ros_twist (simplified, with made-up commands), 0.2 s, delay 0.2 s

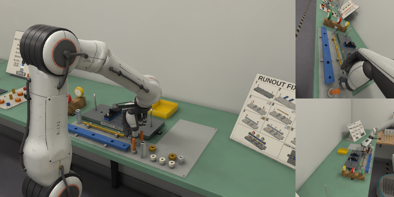R 530 61 17, 0 0 -100, 64 76 0, 32, tips 22 40 177, 34 93 178, 8 93 178, -14 57 94, -30 55 84. Base. Camera -307 -487 651, 79 45 -42, 49 -87 0

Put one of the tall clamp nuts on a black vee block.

twist: {linear: {x: 0.000, y: 0.000, z: 0.000}, angular: {x: 0.00, y: 0.00, z: 0.00}}
gripper: {position: 0.021}
thumb: {thumb_x: 0.000, thumb_y: 0.000, thumb_z: 0.000}
index: {index_x: 0.000, index_y: -0.005, index_z: 0.000}
middle: {middle_x: 0.000, middle_y: -0.006, middle_z: 0.001}
ring: {ring_x: 0.000, ring_y: 0.000, ring_z: 0.000}
little: {little_x: 0.000, little_y: 0.000, little_z: 0.000}
cmd_vel: {linear: {x: 0.000, y: 0.000}, angular: {z: 0.00}}
